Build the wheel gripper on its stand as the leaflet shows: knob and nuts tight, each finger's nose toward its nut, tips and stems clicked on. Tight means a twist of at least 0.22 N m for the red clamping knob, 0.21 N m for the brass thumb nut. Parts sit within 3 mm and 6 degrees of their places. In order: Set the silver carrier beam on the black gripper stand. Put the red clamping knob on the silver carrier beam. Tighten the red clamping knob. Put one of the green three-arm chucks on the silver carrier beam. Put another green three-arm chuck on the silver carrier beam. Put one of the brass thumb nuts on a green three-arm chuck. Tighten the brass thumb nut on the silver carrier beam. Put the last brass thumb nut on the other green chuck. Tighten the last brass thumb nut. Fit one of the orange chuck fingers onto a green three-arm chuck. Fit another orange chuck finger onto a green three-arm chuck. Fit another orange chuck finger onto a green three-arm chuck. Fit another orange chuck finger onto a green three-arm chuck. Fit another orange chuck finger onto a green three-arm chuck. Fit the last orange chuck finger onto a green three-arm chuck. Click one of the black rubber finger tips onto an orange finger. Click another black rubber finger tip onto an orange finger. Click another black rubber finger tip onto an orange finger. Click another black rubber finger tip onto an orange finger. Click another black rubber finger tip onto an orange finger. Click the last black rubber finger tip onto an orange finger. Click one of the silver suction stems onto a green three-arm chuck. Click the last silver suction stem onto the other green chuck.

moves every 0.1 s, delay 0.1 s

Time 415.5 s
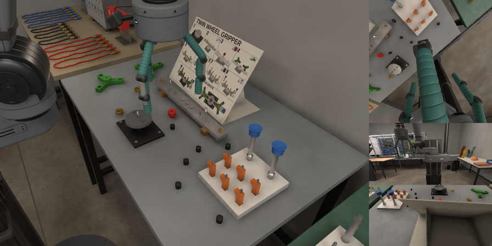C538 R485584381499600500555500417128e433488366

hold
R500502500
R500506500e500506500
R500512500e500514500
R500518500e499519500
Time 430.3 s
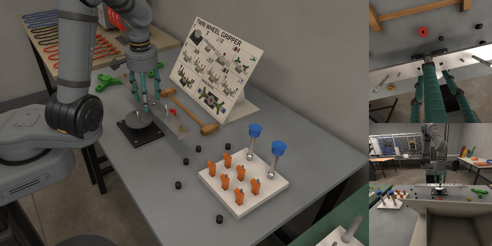C538 R461639456501600500590499456068e442533412

R477501486
R488505492
R495505497
hold
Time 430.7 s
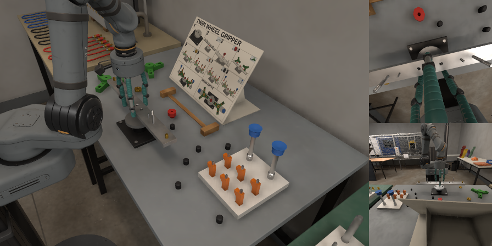C538 R452641450500600500589500455068e437531406

hold
R500498500
hold
hold
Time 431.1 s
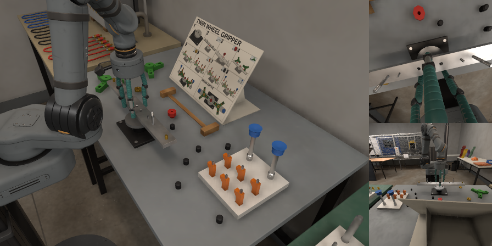C538 R452642450500600500589500455068e437531406

hold
R500497498
R501497496501499500500
R501497495
R501498495
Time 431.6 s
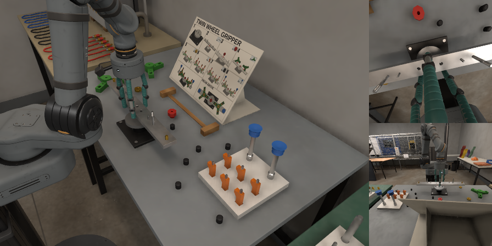C538 R452642450500600500590500456068e437531405

R500501497
R500503499
R500503500
R500503500
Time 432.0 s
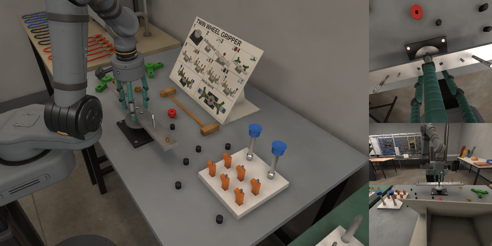C538 R453643448500600501590501456068e438531405

R500503500
R500503500
R500503500
R500503500
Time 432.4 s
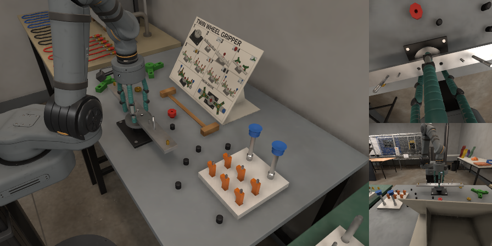C538 R453645448500600500590501455068e438532407

R500503500
R500503500
R500503500
R500503500
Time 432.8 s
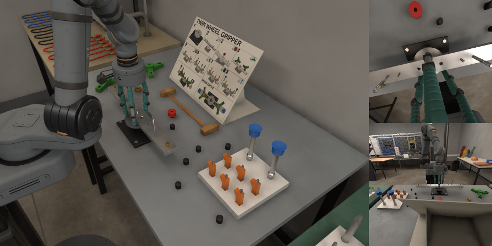C538 R453648448500600500589501455068e439532409

R500502500
R500501500
hold
R500498500500500500500
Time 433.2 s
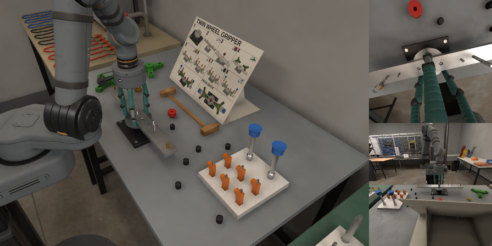C538 R452649448500600500590500456068e439533410

hold
hold
hold
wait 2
R500498500501500499514
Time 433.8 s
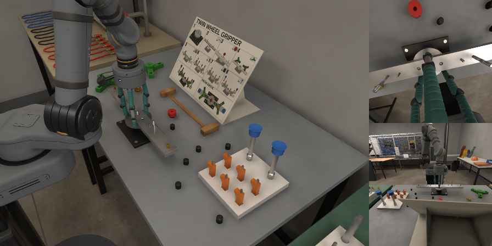C538 R452649448500600500590500455068e439533410

R500500500
hold
hold
hold
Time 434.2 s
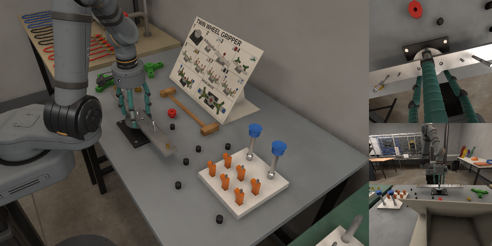C538 R453649448501600501590500455082e439532409

R500497500
R500492500
R502486501500499500500
R505481503500496500500
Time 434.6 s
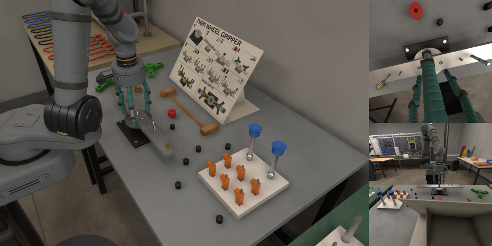C538 R453647448501600501590500456082e439532408

R515482510500488500500
R527488519499477500467
R537496526499468500500
R544502531499463499500
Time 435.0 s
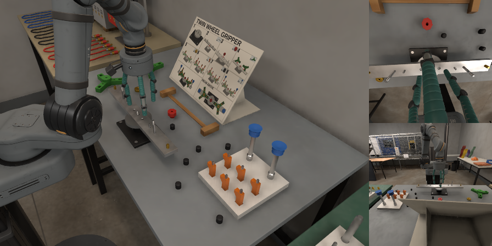C538 R461640454500600501598500480080e440532408

R545509532500461498500
R543517531500461498500
R534524524500466498500
R522528515501473499500
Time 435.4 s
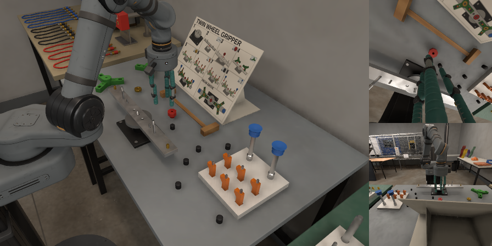C538 R480645468500600500593500536049e452540423

R511525508501483499500
R505517503501493498500
R501509501501498499500
hold
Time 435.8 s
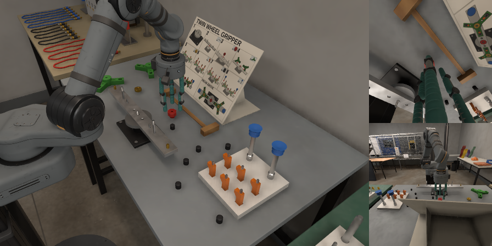C538 R484655471500600500583500555049e457547430

hold
hold
hold
R499504500
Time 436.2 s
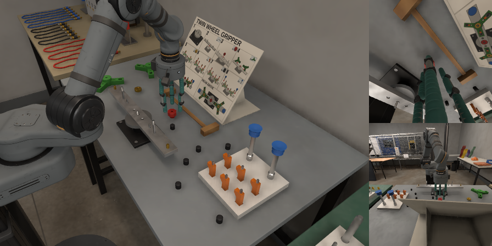C538 R484655471500600501583499555049e458547430

R499509500
R499514500
R499516500
R500513500
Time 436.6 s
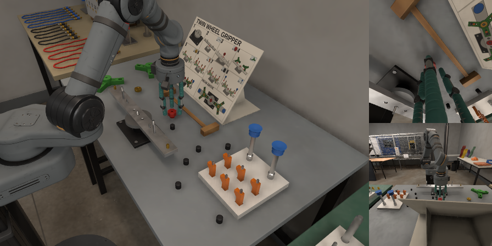C538 R484659470500600500583500555049e458548431

R500509500500500500473
hold
hold
hold
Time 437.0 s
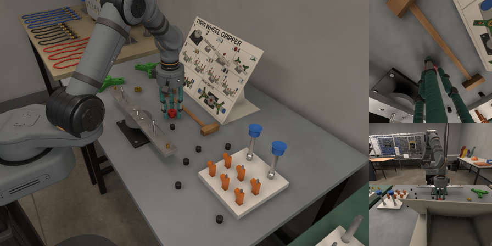C538 R484663471500600500583500555039e459550432

hold
hold
hold
hold
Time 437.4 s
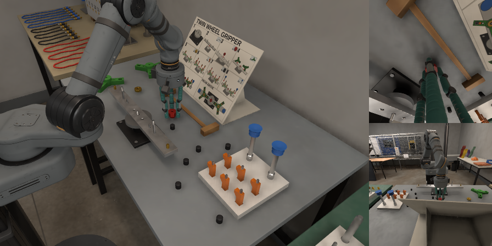C538 R484663471500600500583500555034e459550432

R500499500
R500494500
R499487499500498500500
R495475496499489500500
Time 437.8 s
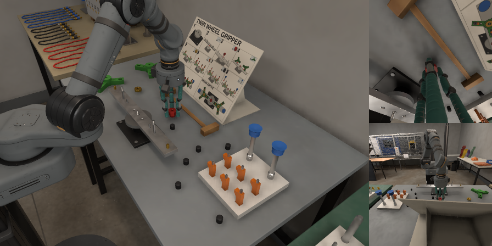C538 R484661471500600501583499556034e459550432

R488465492499478500500
R475461483499467500500
R464462475499460500500
R457467469499457500500
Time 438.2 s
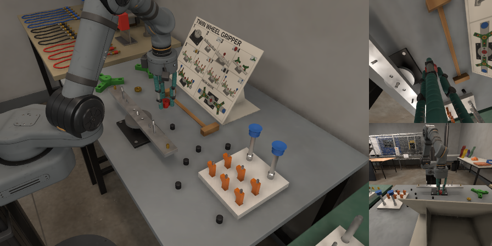C538 R476646465501600501556499583034e452541424

R455475468499458500500
R461485472498465501500
R469494478498474501500
R481503487499485501500
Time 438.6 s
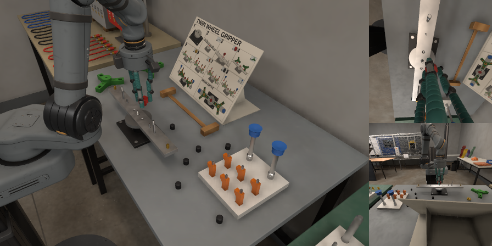C538 R458636453502600501502499600034e440532407

R491508494
R497507498499499501500
hold
hold
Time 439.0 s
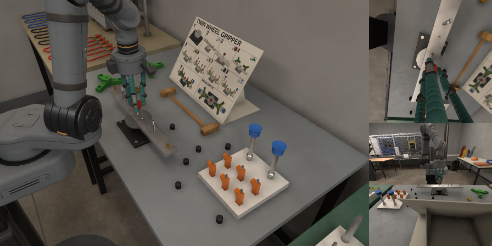C538 R455639450501600500493500600034e438531404

hold
hold
hold
R500500500499500500500
R500501500497500500500
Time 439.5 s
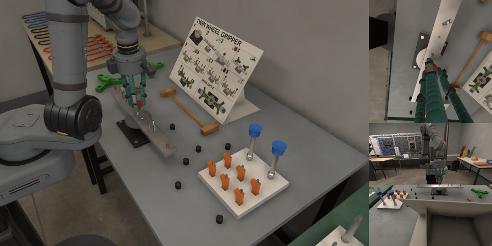C538 R455639450501600500493500600034e438531404

R500503501
R500505501
R500505500
R499505499
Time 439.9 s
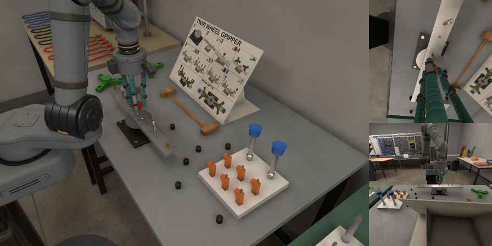C538 R455640450501600497493503600034e438531407

R500505499
R500505500
R500505500
R500504500
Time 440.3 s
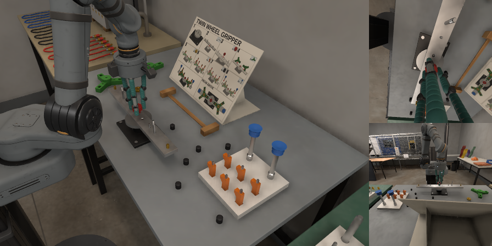C538 R454642450501600497493503600034e439532408

hold
hold
R500501500500522499500
R500501500500544499500
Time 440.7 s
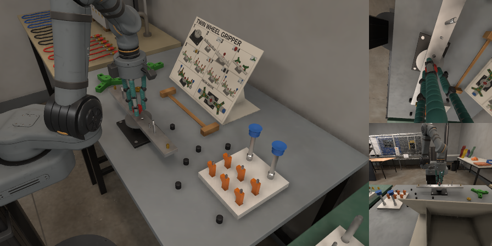C538 R454643450501600498498502600034e439532408

R500501500500552499500
R500501500501552498500
R500501500500552498500e500502498
R500501500500552498500
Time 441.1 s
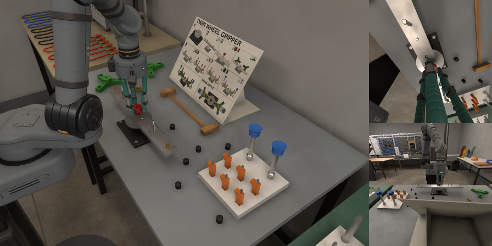C538 R454643450500600498568501573034e439532409

R500501500500552498500
R500501500500552498500
R500501500500552498500
R500501500500552499500
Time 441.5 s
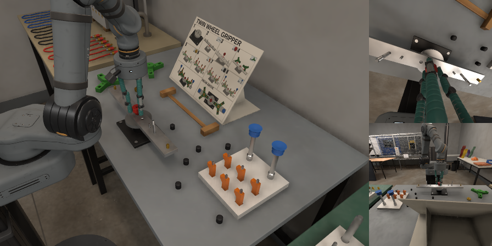C538 R454643450501600498600500503034e439532408

R500501500500552499500
R500501500500552498500
R500501500500552498500
R500501500501552498500
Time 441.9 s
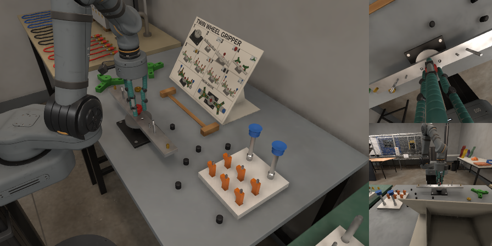C538 R454643450500600497573498431034e439532409

R500501500501552498500
R500501500500552498500
R500501500500552498500
R500501500500552498500
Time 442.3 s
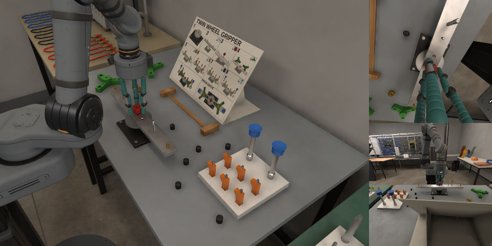C538 R454643450500600498502498400033e439532409

R500501500500552498500
R500501500500552498500e500501498
R500501500500552498500
R500501500500552498500
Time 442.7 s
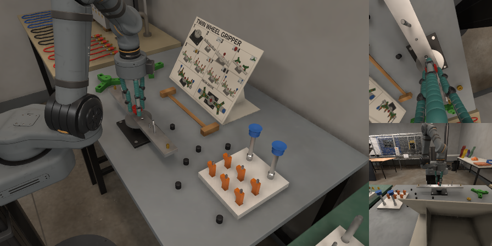C538 R454643450500600498430498428033e439532409

R500501500500552498500
R500501500500552498500
R500501500500552498500
R500501500500548498500
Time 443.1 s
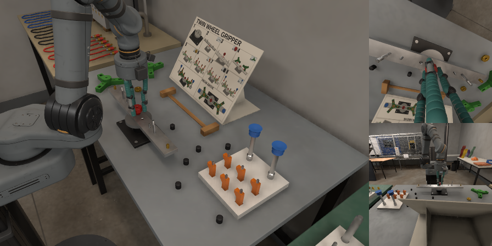C538 R454643450500600498400500499033e439532409

R500501500500530498500
R500501500499511499514
R500501500499501499512
R500501500500494499500
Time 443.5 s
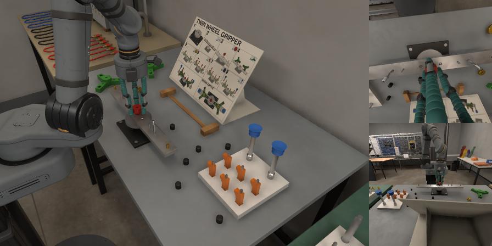C538 R454643450500600498407501536037e439531409

R500500500500475500500
R500499500499456501500
R500499501499447501500
R500500500500446501500
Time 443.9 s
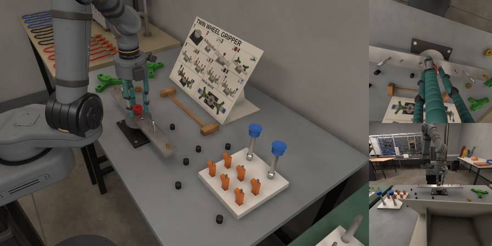C538 R454643450501600497400500490046e439531410

R500500500500446501500
R500500500499445501500
R500500500499445501500
R500500500500446501500
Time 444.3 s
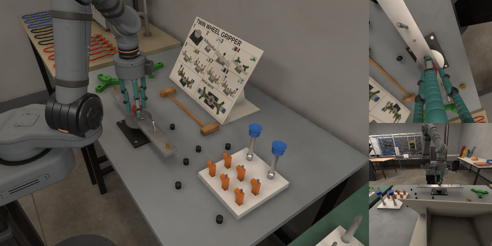C538 R454643450501600497440498420046e439532410

R500500500500446501500
R500500500499446501500
R501500500499446501500
R500500500499445501500
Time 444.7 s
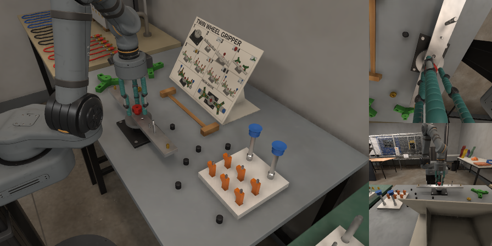C538 R454643450501600497519497402046e439532409

R500500500499445501500
R500500500499446501500
R500500500499446501500
R500500500499446501500
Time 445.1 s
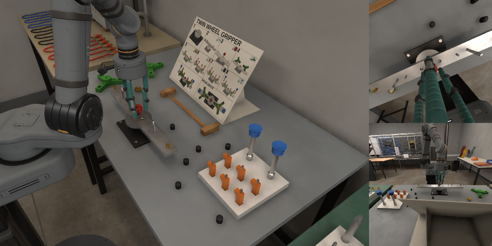C538 R454643450501600497585498448046e439532409

R500500500499446502500
R501500500499445502500
R501500500499445501500
R500500500500446501500
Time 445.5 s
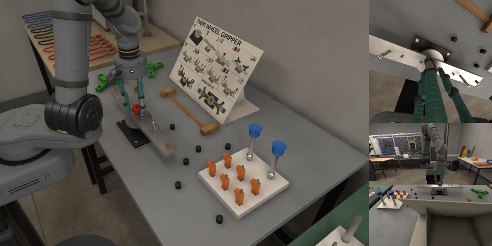C538 R455643450501600497596500528046e439532409

R499500500500446501500
R500500500499445501500
R500500500499445501500
R500501500499446501500
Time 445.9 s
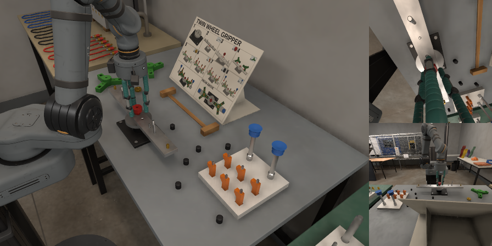C538 R454643450501600498544502590046e439532409

R500500500499446501500
R500500500499446501500
R500500500500445501500
R500500500500449501476
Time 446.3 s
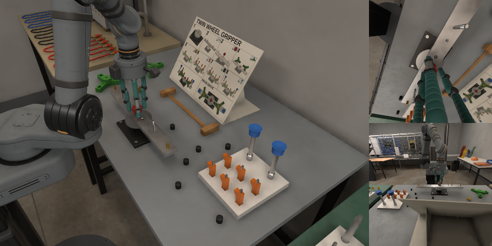C538 R454643450501600497464503593046e439532409

R500500499500468500500
R500500500500488500500
R500500500500497500500
hold
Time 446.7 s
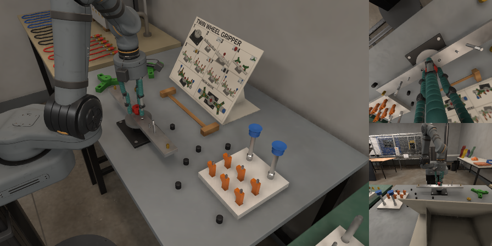C538 R454643450501600498430502572035e439532409

hold
hold
hold
R500500500500524499500e500503498
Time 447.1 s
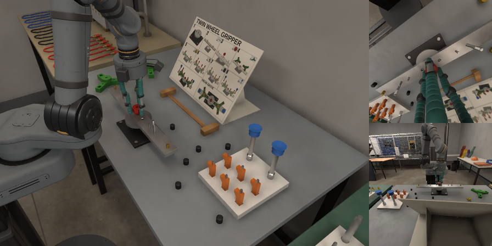C538 R454643450501600498430502571034e439532409

R500500500500547499500
R500500500501554499500
R500500500500554499500
R500500500500554498500
